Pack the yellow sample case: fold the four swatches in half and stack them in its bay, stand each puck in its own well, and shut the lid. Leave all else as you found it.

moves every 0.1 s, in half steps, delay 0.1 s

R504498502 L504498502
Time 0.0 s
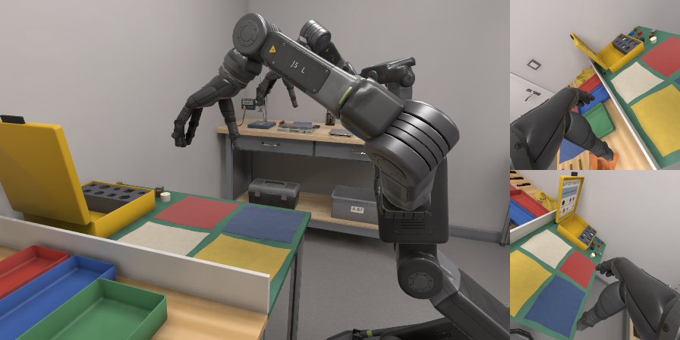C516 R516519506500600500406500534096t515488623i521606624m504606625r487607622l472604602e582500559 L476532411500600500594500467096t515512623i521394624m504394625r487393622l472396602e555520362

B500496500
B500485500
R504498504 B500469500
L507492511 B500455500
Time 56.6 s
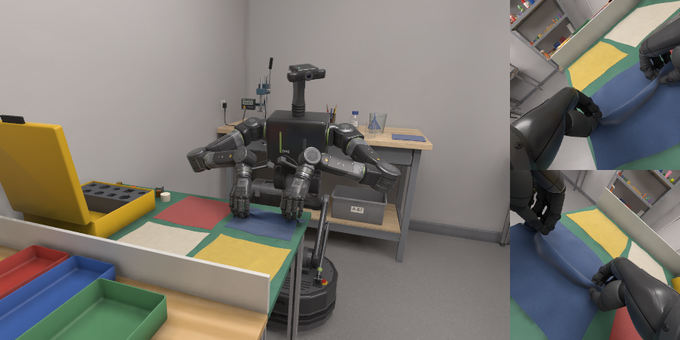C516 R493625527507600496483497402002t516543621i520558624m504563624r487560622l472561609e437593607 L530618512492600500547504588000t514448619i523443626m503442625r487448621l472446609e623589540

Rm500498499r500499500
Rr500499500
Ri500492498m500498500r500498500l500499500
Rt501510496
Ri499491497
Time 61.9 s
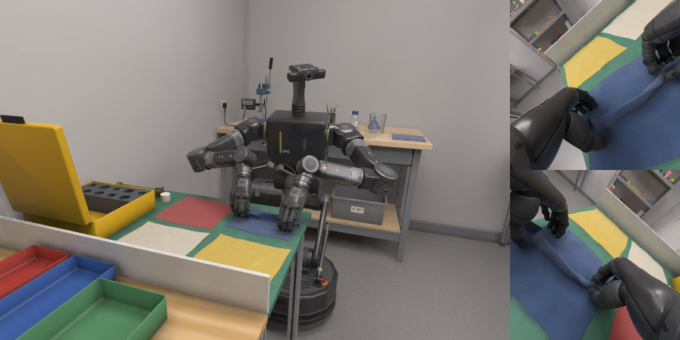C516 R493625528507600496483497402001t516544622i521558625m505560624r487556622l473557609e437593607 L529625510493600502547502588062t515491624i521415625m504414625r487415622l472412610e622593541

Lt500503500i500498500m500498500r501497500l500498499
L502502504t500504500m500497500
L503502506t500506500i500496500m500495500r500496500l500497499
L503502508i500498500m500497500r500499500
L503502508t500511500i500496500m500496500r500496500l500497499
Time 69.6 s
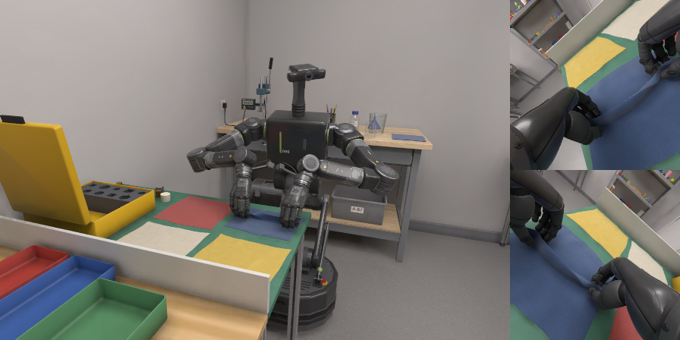C516 R493625528507600496483497402001t516544622i521558625m505560624r487556622l473557609e436593607 L530625512493600501547503588018t515470624i521437625m504435625r488437622l472436610e623593541

Lm500504500l501502500
Lt500499501i500503500m500505500r500503500l501502500
Lt500501500i500501500m500501500r500503500l500503500
Lt500495498i500503499m500502499r500504500l500505500
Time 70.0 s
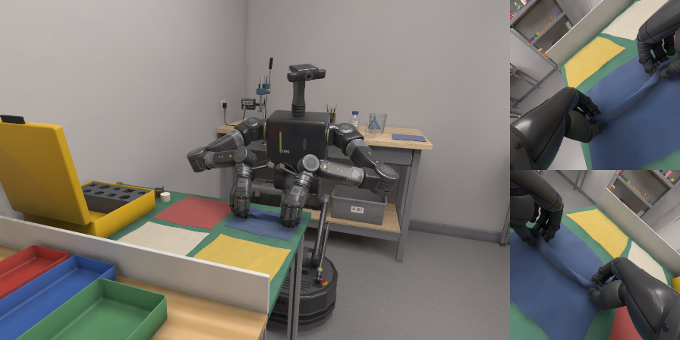C516 R493625528507600496483497402001t516544622i521558625m505560624r487556622l473557609e436593607 L530625512493600501547503588009t515465624i521442625m504440625r488442622l473440610e623593541

L502496504t500498500i500501500m500502500l500503500
L502496504498500502500t500497500i500504500m500504500r500506500l500506500
Lr500506500l500506500
L500498502500500500500t500497500i500504500m500504500r500506500l500506499
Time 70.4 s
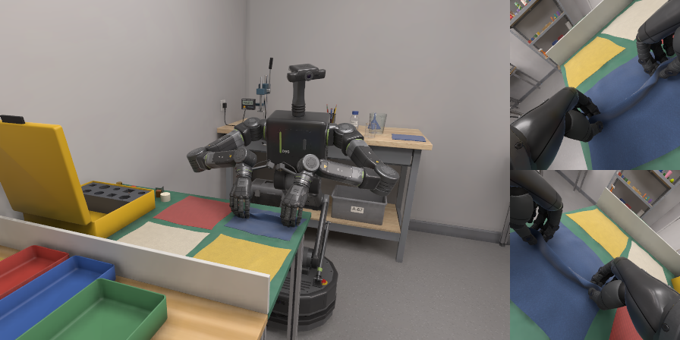C516 R493625528507600496483497402001t516544622i521558625m505560624r487556622l473557609e436593607 L530625512492600500547504588004t515463624i521444625m504443625r488447622l472445610e623593542

Lt500496500i500505500m500504500r500505499l501504499
Li500505500m500504500
Lt500495500i500506499m500505500
Lt500497500i500507498m500505500
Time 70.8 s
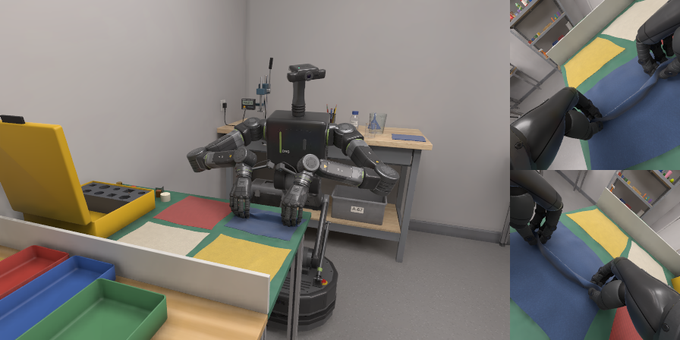C516 R493625528507600496483497402001t516544622i521558625m505560624r487556622l473557609e436593607 L530624512492600500547503588001t515463625i521447626m504447626r487453621l473451609e623593542

Lt500498499m500506499
R500494500 L502498502t500490497m500503498
R500488500 L502492502t501481494i499510496m500504497
R500484502 L502486502t502474491i498513495m501506497
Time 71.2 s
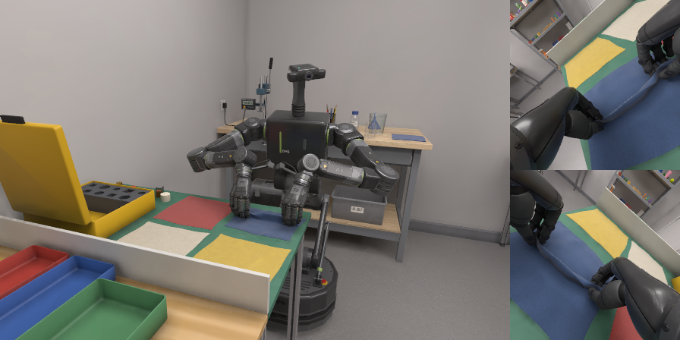C516 R493624527507600496483497402001t516544622i521558625m505560624r487556622l473557609e436593607 L530624512492600501547503588001t515464625i522449626m504449626r487453621l473451609e623593541

R500480502 L502480502t502474490i498514494m501507496
R500478502 L502478502
R500476500e499484494 L502478502
R500476500 L502476502
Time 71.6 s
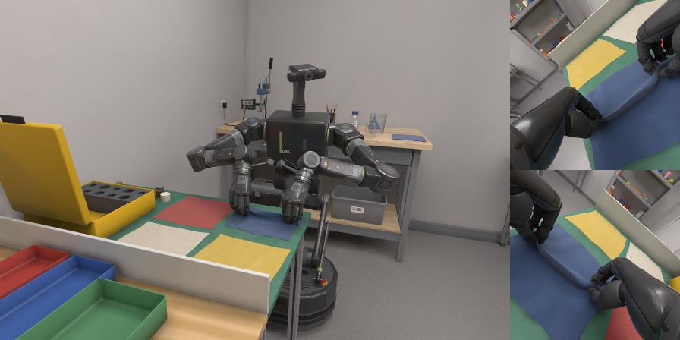C516 R493621528507600496483497402001t516544622i521558625m505560624r487556622l473557609e436591606 L530621512492600501547503588000t515462625i521448626m504448626r487453621l473451609e623591541

R498474500 L502474504
R500474502 L500472504e499482494
R500472500 L500472504
R500472500 L502472502
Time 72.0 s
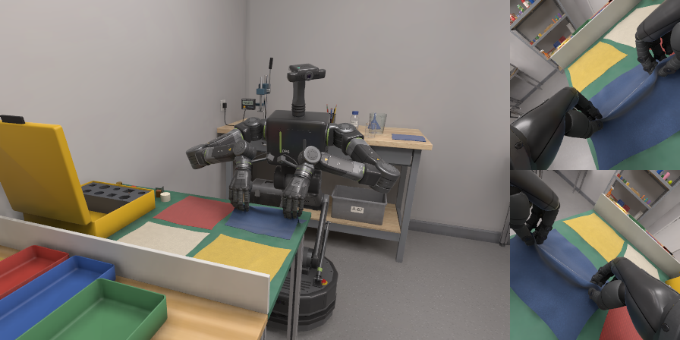C516 R492615527507600496483497402001t516544622i521558625m505560624r487556622l473557609e436588605 L530615513492600500547503588000t515462625i521447626m504448626r487453621l473451609e622588540

R500472500 L502472502
R500470502 L502470502
R500470502 L502468502
R500468502 L502468502
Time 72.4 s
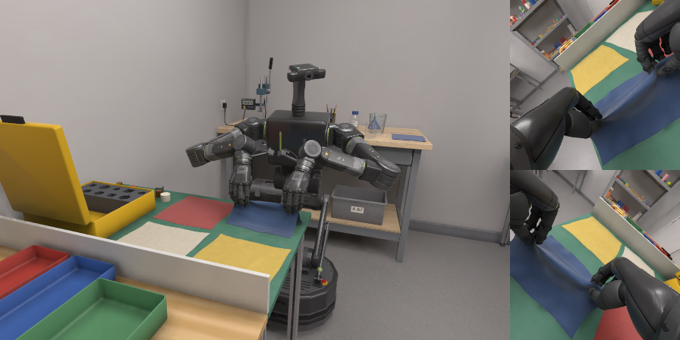C516 R492610527507600496483497402001t516544622i521558625m505560624r487556622l473557609e436586604 L530610513492600500547503588000t515462625i521447626m504448626r487453621l473451609e622585539

R500468500 L502470502
R500468500 L500470502
R500470502 L502470502
R500470502 L502470502
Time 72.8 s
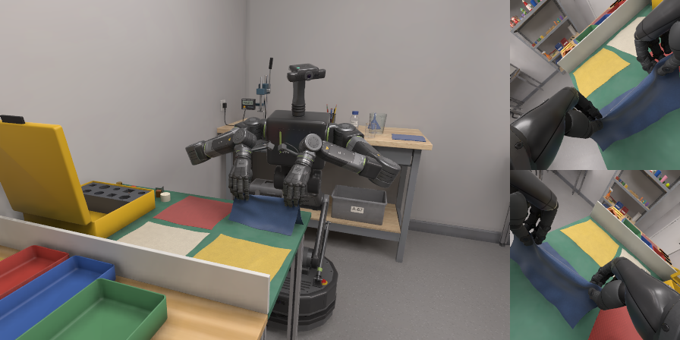C516 R492604527507600496483497402001t516544622i521558625m505560624r487556622l473557609e436583602 L530604513492600500547503588000t515462625i521447626m504448626r487453621l473451609e621582538

R502470502 L502470502
R500470500 L500470502
R500470500 L502470502
R500472502 L502472502
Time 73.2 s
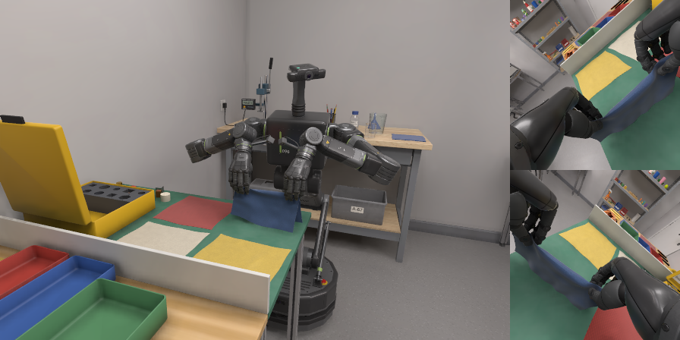C516 R492599527507600496483497402001t516544622i521558625m505560624r487556622l473557609e437580601 L531599513492600501547503588000t515462625i521447626m504448626r487453621l473451609e620580537

R500472502 L502472502
R500474502 L500474502
R500476502 L500474502
R500478502e498482496 L500476502
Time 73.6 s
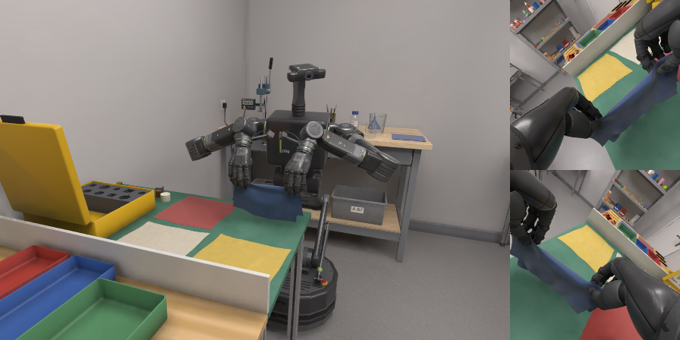C516 R492594527507600496483497402001t516544622i521558625m505560624r487556622l473557609e437578600 L531594513492600501547503588000t515462625i521447626m504448626r487453621l473451609e619577537

R500478500 L502478502e498484496
R500480500 L502480502
R502480502 L502482502
R502484502 L500486502
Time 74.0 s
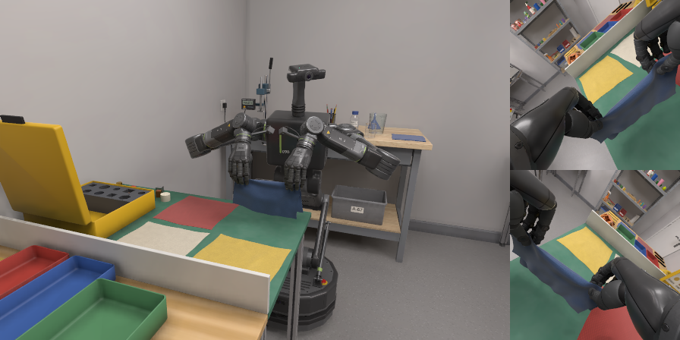C516 R492589527507600496483497402001t516544622i521558625m505560624r487556622l473557609e437575599 L531589513492600500547503588000t515462625i521447626m504448626r487453621l473451609e619574536

L500492502
hold
hold
hold
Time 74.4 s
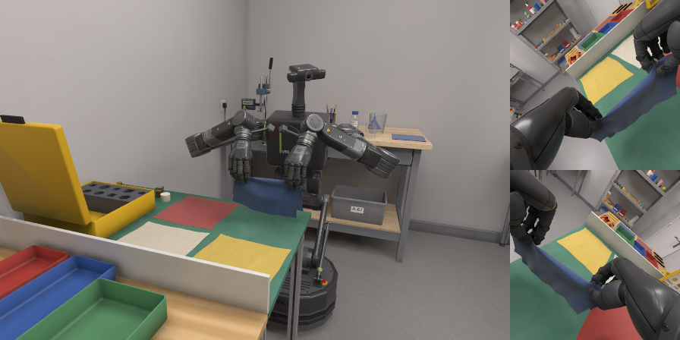C516 R492589527507600496483497402001t516544622i521558625m505560624r487556622l473557609e437574598 L531589513492600501547503588000t515462625i521447626m504448626r487453621l473451609e618574536

hold
hold
hold
R500498502
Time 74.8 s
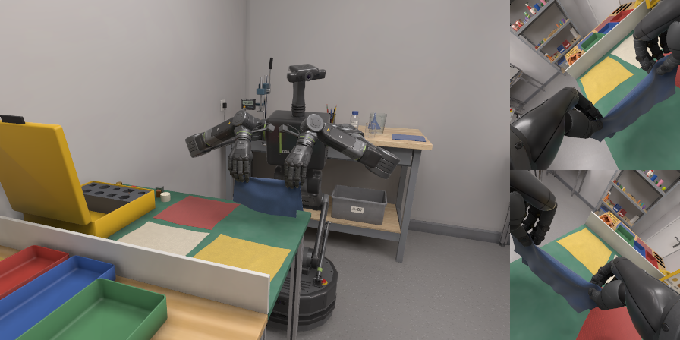C516 R492589527507600496483497402001t516544622i521558625m505560624r487556622l473557609e437574598 L531589513492600501547503588000t515462625i521447626m504448626r487453621l473451609e618574536

hold
hold
hold
hold
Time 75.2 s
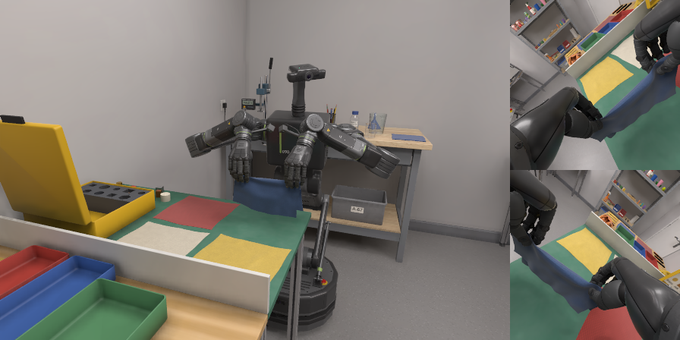C516 R492589527507600496483497402001t516544622i521558625m505560624r487556622l473557609e437574599 L531589513492600501547503588000t515462625i521447626m504448626r487453621l473451609e618574536

hold
hold
R490494499498500502500 L492494501
R480490496498498502500 L482490502500498502500
